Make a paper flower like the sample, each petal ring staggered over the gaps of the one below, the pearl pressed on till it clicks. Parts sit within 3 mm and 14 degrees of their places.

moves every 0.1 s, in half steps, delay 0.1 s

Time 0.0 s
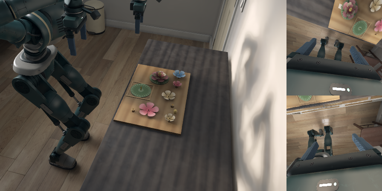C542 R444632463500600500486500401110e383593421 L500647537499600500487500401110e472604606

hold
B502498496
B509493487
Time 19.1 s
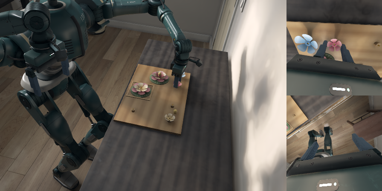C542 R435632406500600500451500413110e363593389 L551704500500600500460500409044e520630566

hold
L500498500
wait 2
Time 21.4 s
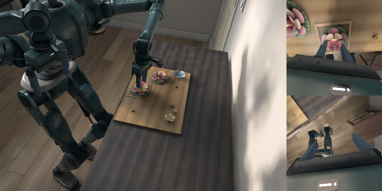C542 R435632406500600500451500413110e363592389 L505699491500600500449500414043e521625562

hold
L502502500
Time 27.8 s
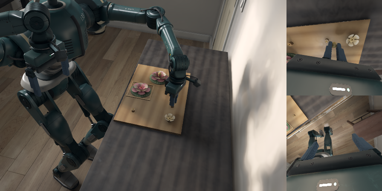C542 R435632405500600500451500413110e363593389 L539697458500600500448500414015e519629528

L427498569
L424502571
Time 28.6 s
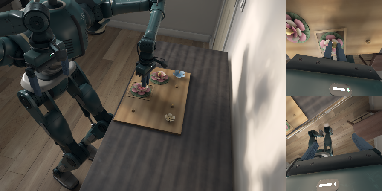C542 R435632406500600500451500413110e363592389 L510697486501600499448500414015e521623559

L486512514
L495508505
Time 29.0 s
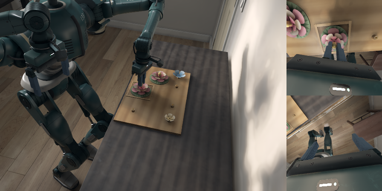C542 R435632406500600500451500413110e363593389 L505699491500600500448500414015e521624562

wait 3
L500504500
L500508500
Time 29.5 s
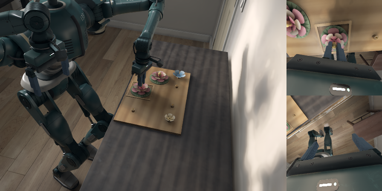C542 R435632406500600500451500413110e363593389 L505699491500600500448500414015e521624562

L500510500
L500508500
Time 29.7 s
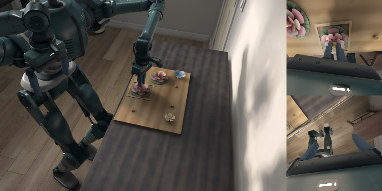C542 R435632406500600500451500413110e363593389 L505700491500600500448500414015e521625562

L500508500
L500510500
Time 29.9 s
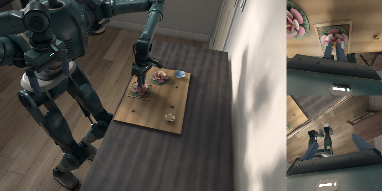C542 R435632406500600500451500413110e363593389 L505701491500600500448500414015e521625562

L500510500
L500506500
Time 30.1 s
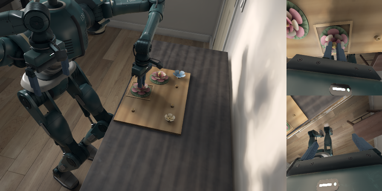C542 R435632406500600500451500413110e363593389 L505702491500600500448500414015e521626562

L500500500
hold
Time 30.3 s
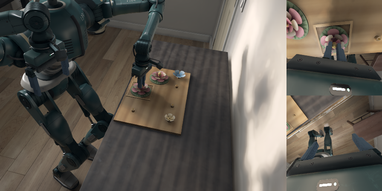C542 R435632406500600500451500413110e363593389 L505702491500600500448500414015e521626562

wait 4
L500506502
L500512502
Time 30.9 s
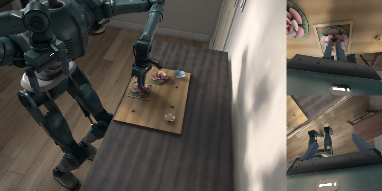C542 R435632406500600500451500413110e363593389 L505702491500600500448500414015e521626562

L500518502
L500522502
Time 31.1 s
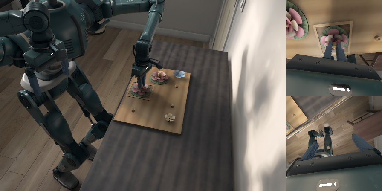C542 R435632406500600500451500413110e363592389 L505702491501600499448500414015e521626562

L500522502
hold
hold
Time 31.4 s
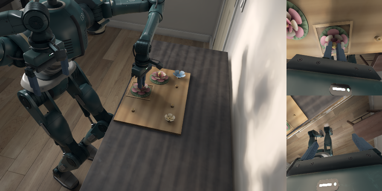C542 R435632406500600500451500413110e363592389 L505702491501600499448500414015e521626562

L498510502
L498500502
L498498502
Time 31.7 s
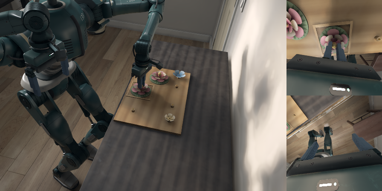C542 R435632406500600500451500413110e363593389 L505702491501600499448500414015e521626562

L500498502500500500510
L500498500500500500506
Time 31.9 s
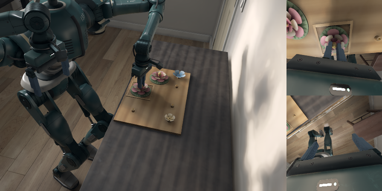C542 R435632405500600500451500413110e363593389 L505702491500600500448500414015e521626562

hold
L500500500
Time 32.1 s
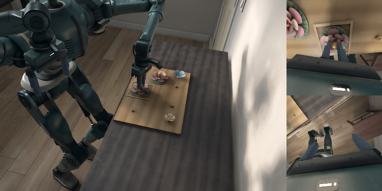C542 R435632406500600500451500413110e363593389 L505702491500600500448500414021e521626562

L500498500
L500486500
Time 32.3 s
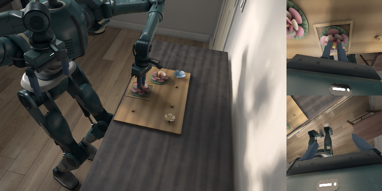C542 R435632406500600500451499413110e363593389 L505702491500600500448500414021e521626562

L500470500500500500540
L498446502500500502540
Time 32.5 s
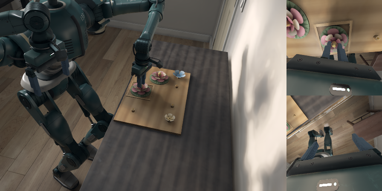C542 R435632406500600500451499413110e363593389 L505700491500600500448500414021e521625562

L496426503500500500540
L487422508500500500540
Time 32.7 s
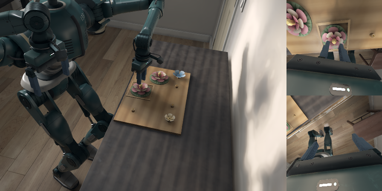C542 R435632406500600500451500413110e363593389 L505695491500600500448500414030e520623563

L480428512500500500540e488460513
L483448510500500500532
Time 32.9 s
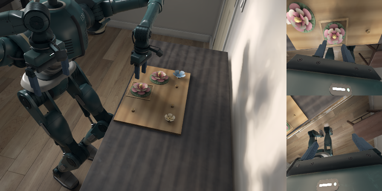C542 R435632406500600500451500413110e363593389 L503684492500600499448500414052e519619565

L487470506
L494486503
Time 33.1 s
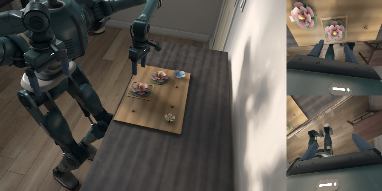C542 R435632406500600500451500413110e363593389 L502679493500600500448500414070e518615567

hold
hold
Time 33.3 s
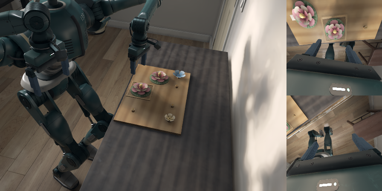C542 R435632406500600500451500413110e363593389 L501678494500600500448500414080e518615567

hold
hold
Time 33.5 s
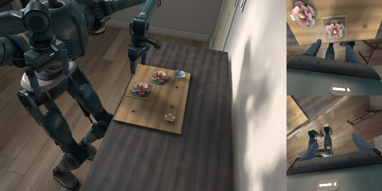C542 R435632406500600500451500413110e363593389 L501678494500600500448500414080e518615567

hold
hold
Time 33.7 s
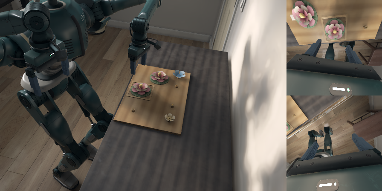C542 R435632406500600500451500413110e363593389 L501678494500600500448500414080e518615567

hold
hold
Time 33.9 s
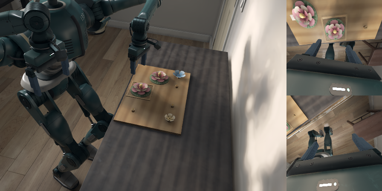C542 R435632406500600500451500413110e363593389 L501678494500600500448500414080e518615567

hold
hold
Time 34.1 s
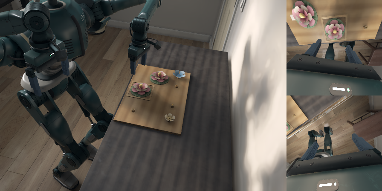C542 R435632406500600500451500413110e363593389 L501678494500600500448500414080e518615567

done
